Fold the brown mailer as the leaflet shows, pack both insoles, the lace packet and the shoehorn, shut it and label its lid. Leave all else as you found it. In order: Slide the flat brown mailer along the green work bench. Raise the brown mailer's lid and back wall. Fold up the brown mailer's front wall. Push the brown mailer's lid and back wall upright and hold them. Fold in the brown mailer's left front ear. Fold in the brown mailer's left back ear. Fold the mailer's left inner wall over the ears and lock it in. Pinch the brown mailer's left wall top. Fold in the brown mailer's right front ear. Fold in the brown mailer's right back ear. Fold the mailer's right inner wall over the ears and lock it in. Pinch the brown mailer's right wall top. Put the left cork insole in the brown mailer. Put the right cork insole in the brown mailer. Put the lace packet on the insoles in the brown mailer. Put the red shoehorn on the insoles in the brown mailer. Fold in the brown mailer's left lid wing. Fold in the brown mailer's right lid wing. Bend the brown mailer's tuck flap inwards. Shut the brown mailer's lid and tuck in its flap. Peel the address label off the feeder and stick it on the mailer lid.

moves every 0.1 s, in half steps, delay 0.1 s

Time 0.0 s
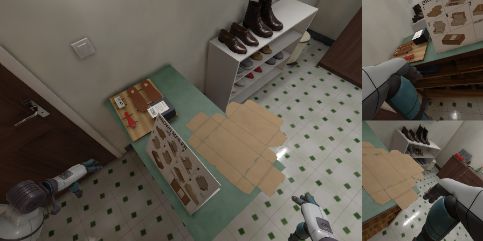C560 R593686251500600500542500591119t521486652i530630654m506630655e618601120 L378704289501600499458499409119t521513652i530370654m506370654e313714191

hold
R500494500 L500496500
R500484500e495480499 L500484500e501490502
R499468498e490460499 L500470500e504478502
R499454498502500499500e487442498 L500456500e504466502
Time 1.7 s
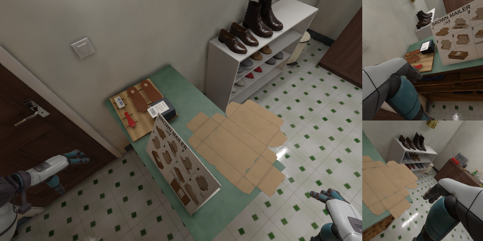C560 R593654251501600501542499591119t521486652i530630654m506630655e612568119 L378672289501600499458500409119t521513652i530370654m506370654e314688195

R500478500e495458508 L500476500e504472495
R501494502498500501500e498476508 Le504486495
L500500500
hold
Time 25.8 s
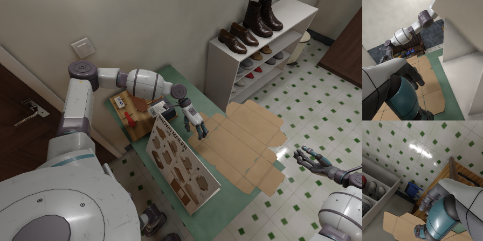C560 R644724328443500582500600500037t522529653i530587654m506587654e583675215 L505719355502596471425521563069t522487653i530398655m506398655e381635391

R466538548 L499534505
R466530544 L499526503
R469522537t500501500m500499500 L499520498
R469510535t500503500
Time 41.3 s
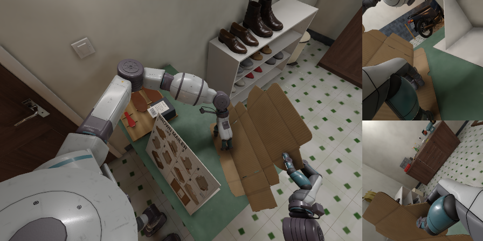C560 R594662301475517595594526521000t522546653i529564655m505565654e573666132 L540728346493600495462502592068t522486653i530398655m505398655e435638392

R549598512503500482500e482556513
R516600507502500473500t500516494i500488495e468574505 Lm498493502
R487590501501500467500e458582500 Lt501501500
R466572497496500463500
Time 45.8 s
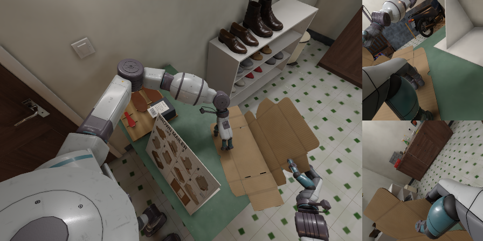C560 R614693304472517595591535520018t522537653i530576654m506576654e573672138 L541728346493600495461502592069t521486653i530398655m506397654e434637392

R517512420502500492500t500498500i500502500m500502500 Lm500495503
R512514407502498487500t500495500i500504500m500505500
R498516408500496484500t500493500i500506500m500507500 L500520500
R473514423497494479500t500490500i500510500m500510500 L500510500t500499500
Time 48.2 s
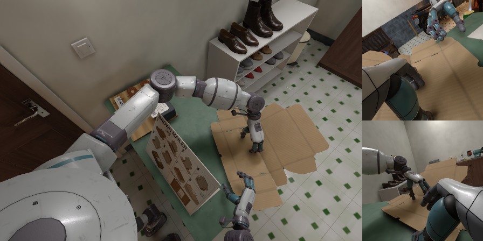C560 R548717292475560576581470550068t521514653i530602654m506602654e550690121 L578728342491600496461500592068t522488653i530398655m507401653e471642377

R492506526499498498500 L499528503499500503500m498495503
Lm498494503
Lt499498500m498493503
hold
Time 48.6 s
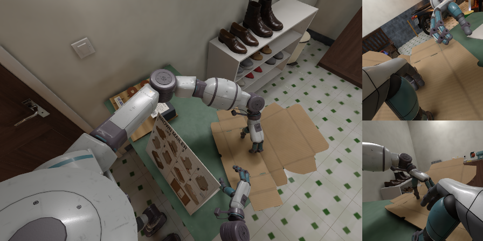C560 R545717297475561575580469551068t521514653i530602654m506602654e551697129 L578728342492600496462500592068t522488653i530398655m506401653e471642377

Lt500497500m498492504
Lm498491504
R508506505 Lm498491504
R509506504 Lm497490504
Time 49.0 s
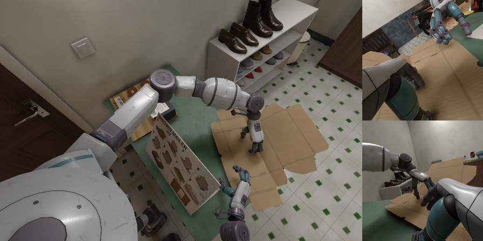C560 R546717297475561575580469551068t521514653i530602654m506602654e551697129 L578728342492600496462501592068t522487653i530398655m506401653e471642377

L503528501t499497501m497489504
hold
Lm497488504
Lm498488503
R505504504 Lm498487503
R506518515 Lt499497499
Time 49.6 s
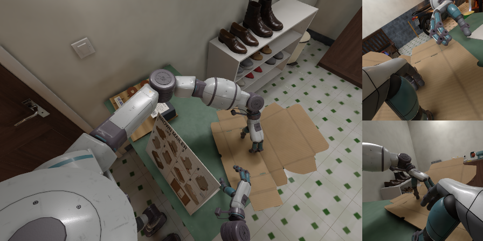C560 R546718297475561575580469551068t521514653i530602654m506602654e551697129 L578727342492600496462501592067t522487654i530398655m505400654e471642377

R509534530 Lm498487503
R513540537 Lm498486503
R516534535500502500500
R523522523
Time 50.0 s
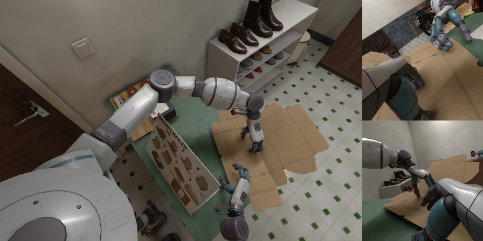C560 R547722302475561575580469551068t521514653i530602654m506602654e550701133 L578728342493600495462502592066t521485653i530398655m506399654e470642377

R532512514 Lt500499500m498485503
R535498507
R531488505498504501500t500501500i500499500m500499500 Lt499500500
R531480505497510502500t500504500i500498500e517488509 Lm498484503
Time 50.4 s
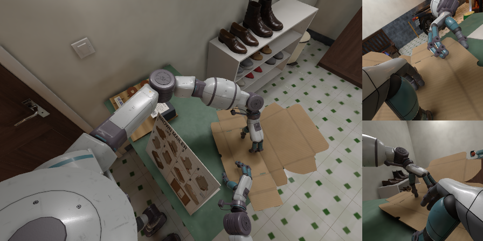C560 R552725305476561575580469551069t521513653i530602654m506602654e551703136 L578728342493600495462502592066t521485653i530398655m506399654e470642377

R537476503493516504500t500511500i500495500m500498500 Lt500501500
R545474506489520504500t500519498i500490499m500495499
R551476507487520505500t500524497i500488499m500494499
R552476509485520506500t500522497i500490499m500495499 Lt500503501m500484503
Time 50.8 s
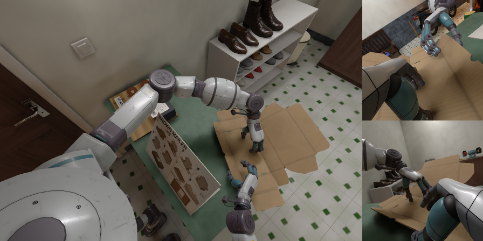C560 R558720305481564575586473544061t523517653i530596654m506599654e555701138 L579728342493600495461502592066t521484653i530398655m505398654e471642377

R553478508483520510500t501517497i500494499
R555486509486516508500t501517497i500494499m500495500 Lt500504501m501485503
R556494511492508502500t502514498i500493499m500492500 Lt499505500m502485502
R554508512498504497500t502514497i500493499m500492499e513492511 Lt499505500
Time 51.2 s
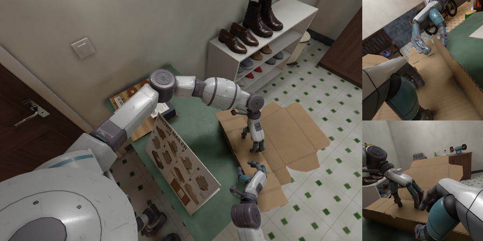C560 R568716306487570570592482535037t521532651i530585653m506594653e560699144 L579727342493600495461502592068t522484654i530398655m504395655e471642377

R553518510503502489500t501510498i500497500m500496500e504498502 Lm503488502
R546528507505502485500t500493502i500508502m500500501 Lm503489502
R538536505506500483500t499490503i500508503m500501502 Lt499505499m503490502
R526536505506500483500t497490502 Lt499504499m502491501
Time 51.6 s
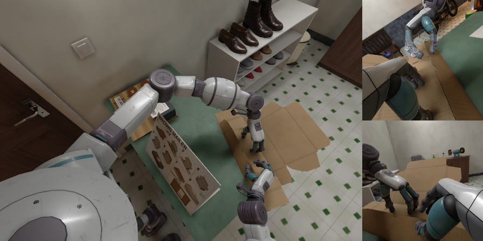C560 R577718308491570571591477534029t524535652i530582653m506587653e561699146 L579727343493600495460502592069t522485654i530398655m505394655e470642377

R516534504503500486500t494494501i500501500 Lt500497500i500502500m501499500
R512528504502502492500t490498500 Lt501491500i500505500m500503500
R512526504 Lt501486500i500508500m500505500
Rt487501500 Li500505499
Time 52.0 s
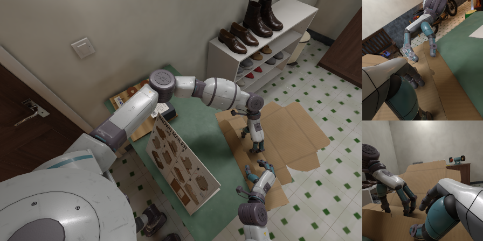C560 R580720308496568574589469534042t532525654i530587654m506588655e558701144 L579728342493600496460501592071t520488653i529400655m505393654e471642377

Rt485502500 Lt501491500i500501500m501505501
Rt484503500 Lt501496500i500497500m501506501
Rt482502499i500501500m500501500 Lt501499500i500496500m501505501
R504518507495504499500t480503499 Lt501500500
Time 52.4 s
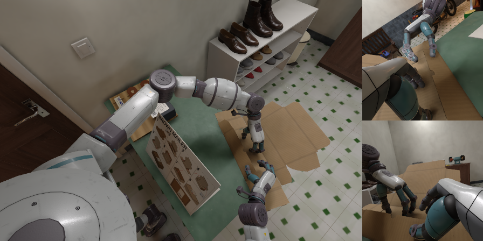C560 R580721308496567574589469533042t532525654i530587654m506588655e558701144 L579728342493600496461501592063t521482653i529403655m505395653e471642377

R496508505493506504500t479502498i500502500m500502500 Lt501501500i500498500
R482492501488510514500t477500498i500503501m500503500 Li500498500m501503501
R470478492484512524500t478502497i500501500m500501500 Lt501501500
R459472482487510522500t485499497i500503500m500503500e519484508 Lt500502500
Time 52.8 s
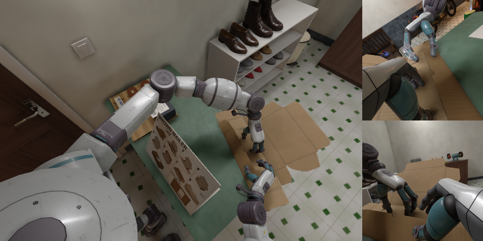C560 R577720308494570571592476531044t519525654i530589655m506590655e559701146 L579728342493600496461501592065t521483653i530400654m505395653e471642377

R452476470493506516500t494502498i500500499m499500500 Li500499500
R460480456498502508500t497499499i500503500m500503500
R475480443503502505500t501500500i500501500m500501500
R505478427504504500500t513495502i500505501m500504500e492446416
